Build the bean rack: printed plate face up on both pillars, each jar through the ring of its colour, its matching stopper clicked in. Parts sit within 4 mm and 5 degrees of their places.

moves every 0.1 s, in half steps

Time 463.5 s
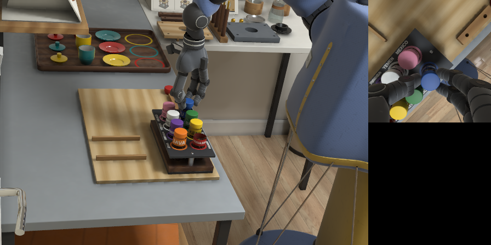C529 R532701651505600506559493580024t500475676i515521678m485522678e533569747

R503522500
R503522500
R503520500
R503522500
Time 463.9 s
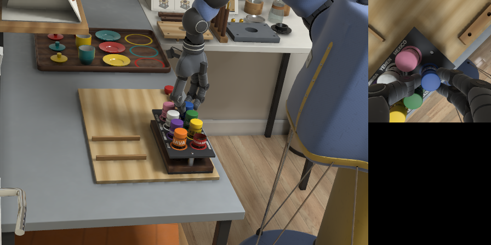C529 R532704651504600505559493580024t500475676i515522678m485522678e531571746

hold
R503518500
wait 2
R503508500t500507498i500493498m500494498
R503502500t500499500i500499500m500499500
R503500500t500499500i500501500m500501500e503496500
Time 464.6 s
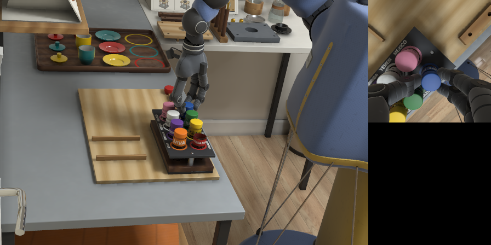C529 R532704651504600505559493580025t500475675i515523678m485524678e531571746

R503496500t500497500i500503500m500502500
R503484500t500497500i500504500m500504500
R502472501t500495500i500507500m500506500
R499456512500506500500t500495501
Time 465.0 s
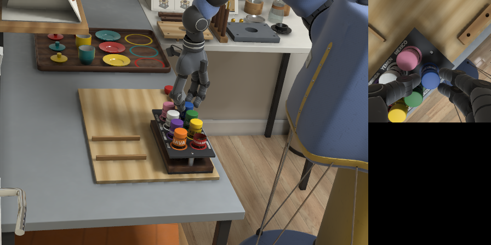C529 R532702651504600505559493580031t500472675i515526678m485526678e533569746

R496454527502510501500t500497501
R489470556502514501500i500501500
R485494583500516500500e507502583
R481512595500516500500e503512593
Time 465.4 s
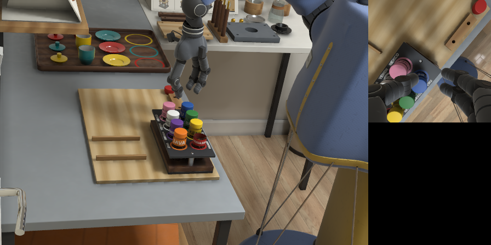C529 R530696662504600505567493574040t500468676i515531678m485531678e535566759

R482520598500514500500e504518591
R483524593501514498500e502522587
R483526593503516500500e504524584
R484528592502516501500e505526582
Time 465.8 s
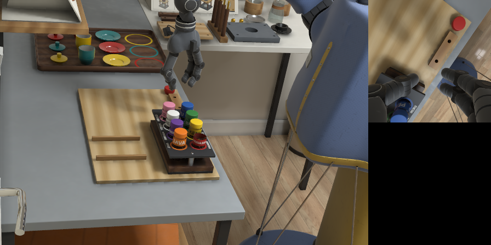C529 R526701683506600504574493567040t500468676i515531678m485531678e537570778

R484530592502516501500e508530585
R484530592502516501500e511530581
R483532589502516501500e512532580
R485532583502514501500e512532573
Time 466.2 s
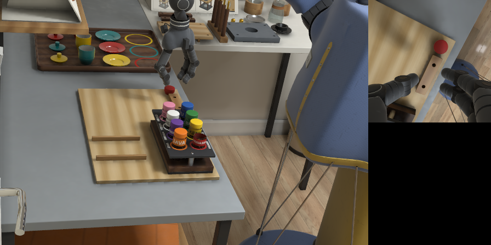C529 R522708702506600503582493557040t500468676i515531678m485531678e539576796

R487532574502514501500e511532564
R489524556502512501500e510526549
R494516540502510501500e507518535
R498508520
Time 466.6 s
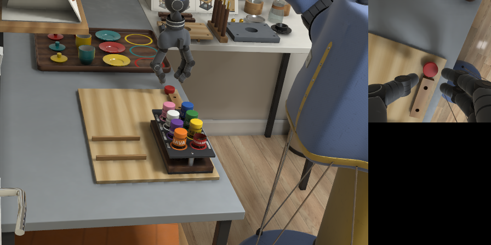C529 R520714715506600503586493550040t500468676i515531678m485531678e542582807

hold
hold
hold
R501516498
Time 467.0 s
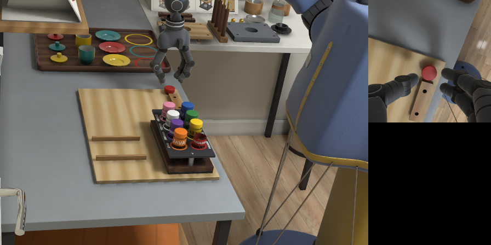C529 R519714716506600503587493549040t500468676i515531678m485531678e542582808

R501536498
R502544497501500498500
R502538497t500503500i500496500m500496500
R502522497t500504500i500495500m500495500
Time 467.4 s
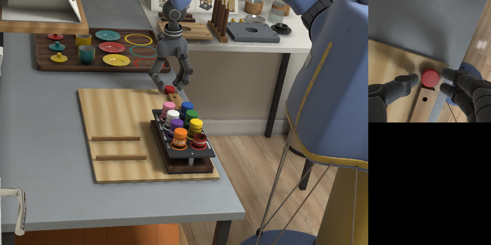C529 R519723716507600504587492549039t500469676i515530678m485530678e538587806

R503510500i500495500
Rt500504500i500495500m500495500
Rt500504500i500495500m500495500
Rt500504500i500495500
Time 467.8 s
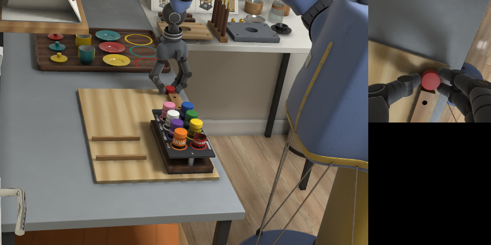C529 R519724716506600504587493549029t500473676i515525678m485525678e537588806

Rt500499500i500499500m500499500
Rt500505498i500496498m500496498
Rt500511496i500491497m500492497
Rt500516494i500488496m500489496
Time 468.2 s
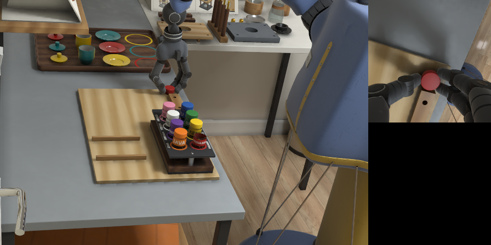C529 R519724716506600504587493549025t500475676i515522678m485523677e537588806

Rt500515495
R502496497
R502482497500502500500m500489497e509490504
R503466492500506500500e513482502
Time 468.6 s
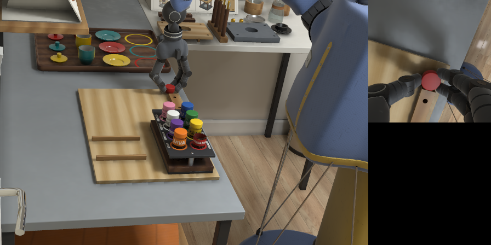C529 R519723716506600504587493549024t500476676i515522678m485523677e538587806

R508452471500514500500e510476490
R513446448500520500500e501474474
R518444427500524500500e495472455
R520446416500526500500e491474447
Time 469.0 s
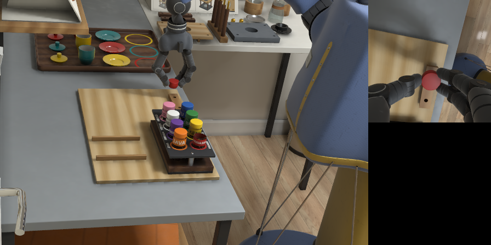C529 R521713707506600503593493537024t500476676i515521677m485523678e538581800

R523450409500526500500e487476439
R523454406500524500500e485480435
R523458406500524500500e486482434
R524460404498524499500e488486435
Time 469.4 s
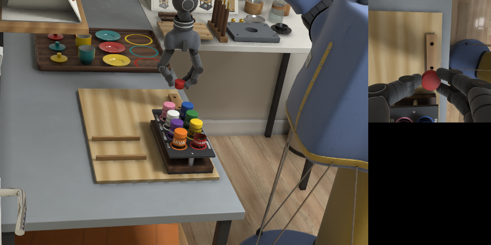C529 R526702685506600502598493517023t500476676i515520677m485523678e536575785

R524462404498524499500e486488434
R524466401498524499500e487490429
R524470401498524499500
R525472400500524500500i500493498m500488496
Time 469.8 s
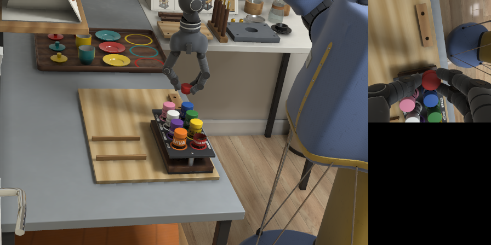C529 R530695665507600501600493499023t500476676i515520677m485523678e533572769

R524476401499524502500
R526480398497526500500e488500420
R526486398498526499500e489502419
R526490398498524499500e490508414
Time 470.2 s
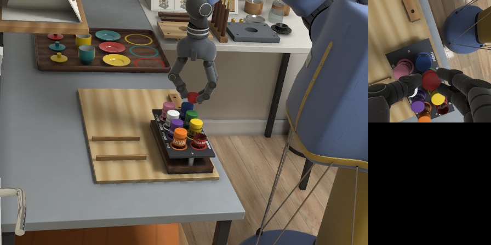C529 R535692643507600500598493481023t500476676i515521678m485523678e531571751

R524498397499524502500e490516414
R525504400499524502500i500491497e490520414
R525512407498524499500e489524419
R522516417497524500500
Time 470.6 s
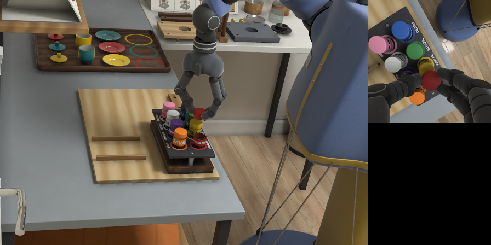C529 R539693625507600499594493466024t500476676i515522678m485523678e530574732

R515518437499520502500
R511518457499514502500
R506510477497508500500
hold
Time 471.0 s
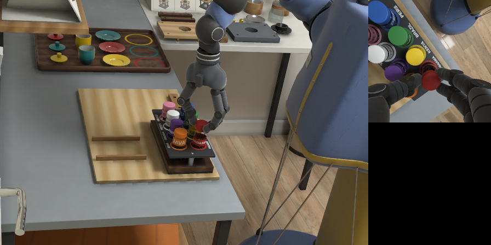C529 R541697615506600497589493455024t500476676i515522678m485523678e528578722

hold
R503498500
R504500498
R503510500
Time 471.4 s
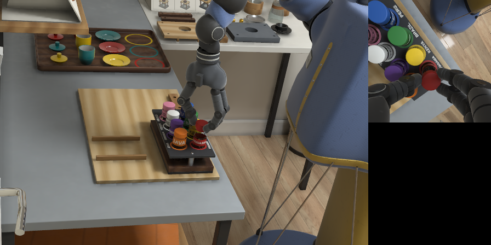C529 R541697615506600497589493456024t500476676i515522678m485523678e528578723

R502522501
R502526501
R501524498
R501522498
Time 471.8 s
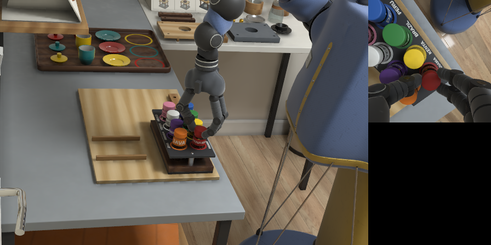C529 R541702616506600497589493456024t500476676i515522678m485523678e526581722

R503522500
R503520502
R503522502e496510492
R502522501
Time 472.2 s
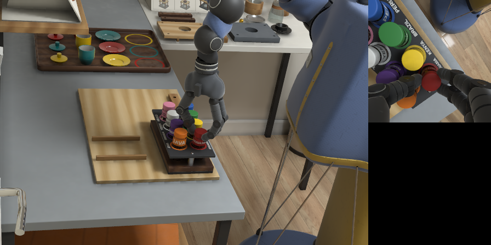C529 R541704616506600496589493456024t500476675i515522677m485523677e525582722

Ri500489497m500489497
hold
hold
R502510501503500500500t500506499i500494499m500494499
R503502500t500499500i500499500m500499500
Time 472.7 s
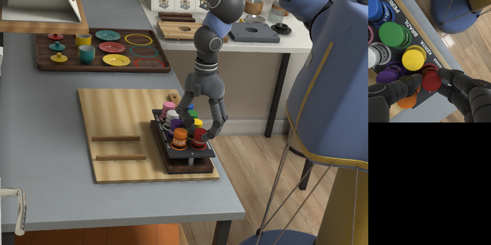C529 R541704616507600496589493456024t500477675i515523677m485524677e525582722

R503500500t500498500i500501500m500501500
R503496500t500497500i500503500m500503500
R503486500t500497500i500504500m500504500
R502474501500500503500t500497500
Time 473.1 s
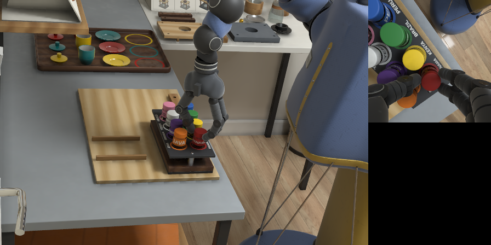C529 R541703616507600497589493455030t500473675i515525678m485526677e526581722

R497456505502500504500t500499500
R491444513502500504500t500496500i500505500m500504500
R477438528502500504500t500488501i500513500m500512500e522460535
R464438543t500487501e522460548
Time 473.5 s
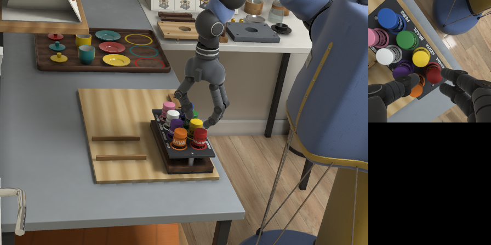C529 R539694618504600498589495455037t500470675i515529678m485530678e530574726

R456438552502500504500i500509500
R454442554
R457450550502500504500
R460458545505500503500
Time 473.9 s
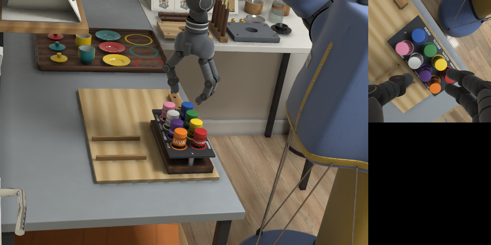C529 R529681630502600498590498455059t500459676i515540678m485540678e534567738

R470474535
R478486524503500502500
R488496513
hold
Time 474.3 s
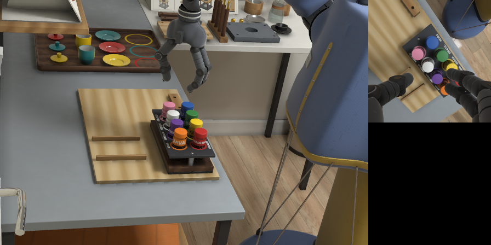C529 R523677636500600500590500456059t500458676i515540678m485540678e536565743

hold
hold
hold
hold
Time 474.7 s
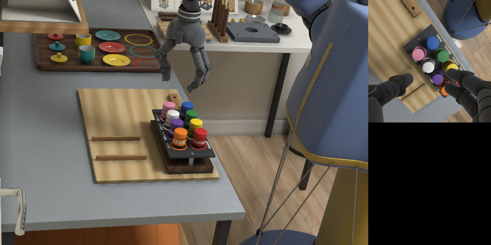C529 R523677637500600500590500455059t500458676i515540678m485540678e536565742

hold
hold
hold
hold
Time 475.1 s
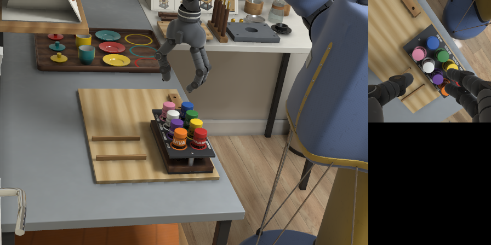C529 R523678637500600501590500455059t500458676i515540678m485540678e536565742

hold
hold
hold
hold
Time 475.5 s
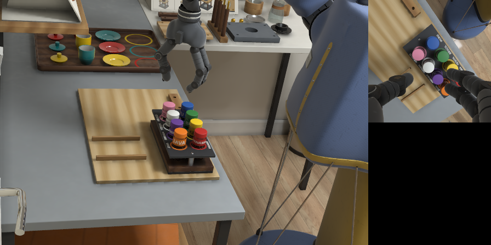C529 R523678637500600501590500455059t500458676i515540678m485540678e536565742

done
